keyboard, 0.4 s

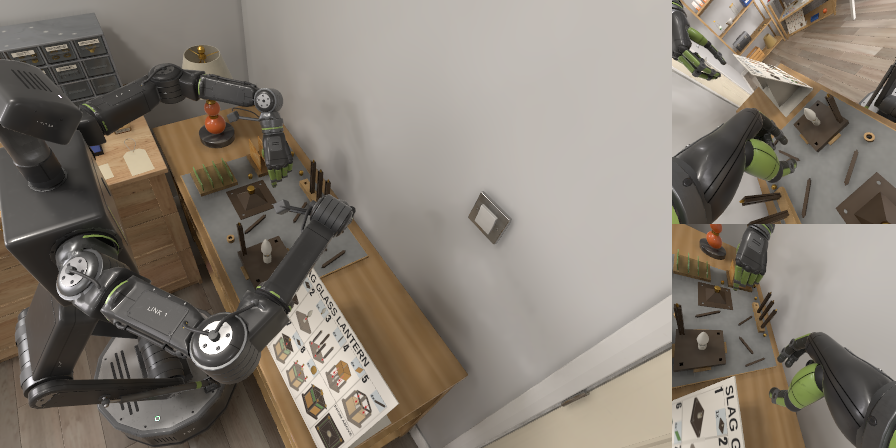R 41 787 593, -1 100 1, 18 -1 98, 41, tips 15 19 124, 24 75 126, 6 75 125, -10 41 65, -22 39 59. L -118 877 849, -2 100 0, -29 0 96, 14, tips 15 -27 125, 15 -67 125, 7 -44 74, -10 -40 66, -22 -39 59. Base. Camera 1130, 6 78 62, 100 -8 0

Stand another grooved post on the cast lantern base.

L> d45 f2 w64 k2 q41 l1 x1
